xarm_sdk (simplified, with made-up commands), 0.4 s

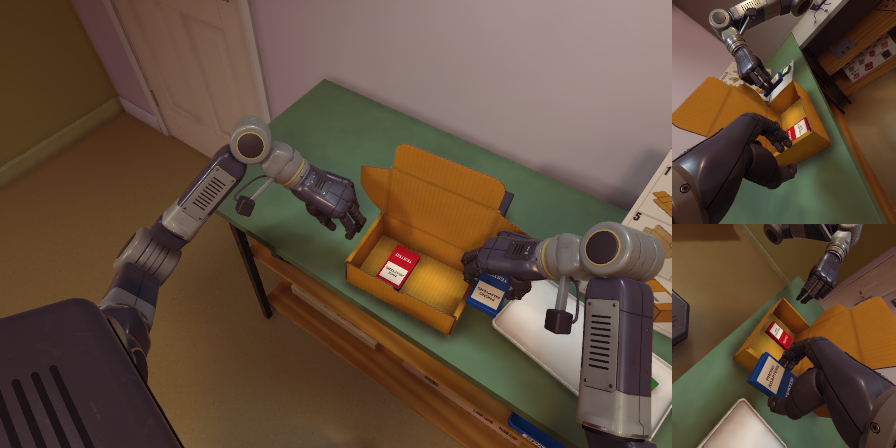R 574 -114 934, 14 1 -99, -8 100 -1, 48, tips 15 15 124, 23 78 125, 6 78 125, -10 43 56, -22 41 51. L 523 168 926, 20 -13 -97, -19 97 -17, 24, tips 15 -27 125, 24 -66 125, 6 -66 125, -10 -40 66, -21 -39 60. Base. Camera 140 -143 1598, 46 39 -80, 61 -79 -3
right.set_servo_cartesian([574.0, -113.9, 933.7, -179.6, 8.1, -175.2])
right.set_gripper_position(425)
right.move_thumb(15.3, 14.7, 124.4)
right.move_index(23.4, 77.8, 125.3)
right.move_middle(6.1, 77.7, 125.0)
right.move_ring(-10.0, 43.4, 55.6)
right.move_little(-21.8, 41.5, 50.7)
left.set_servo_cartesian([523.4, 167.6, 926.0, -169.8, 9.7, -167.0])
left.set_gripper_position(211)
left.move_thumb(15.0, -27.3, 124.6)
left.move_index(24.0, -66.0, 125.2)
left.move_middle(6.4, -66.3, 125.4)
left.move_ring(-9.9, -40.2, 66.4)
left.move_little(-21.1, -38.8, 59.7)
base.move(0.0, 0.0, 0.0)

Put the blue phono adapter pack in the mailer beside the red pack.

right.set_servo_cartesian([571.3, -29.3, 922.0, -179.9, 8.0, -175.2])
right.set_gripper_position(293)
right.move_thumb(15.4, 26.8, 122.5)
right.move_index(22.8, 71.6, 124.6)
right.move_middle(6.1, 71.6, 123.9)
right.move_ring(-10.1, 43.7, 55.4)
right.move_little(-21.1, 41.0, 51.1)
left.set_servo_cartesian([523.6, 168.3, 926.2, -169.8, 9.7, -167.0])
left.set_gripper_position(212)
left.move_thumb(15.4, -27.0, 124.8)
left.move_index(24.2, -66.1, 125.3)
left.move_middle(6.3, -66.0, 125.7)
left.move_ring(-10.0, -40.7, 65.8)
left.move_little(-21.1, -38.9, 59.4)
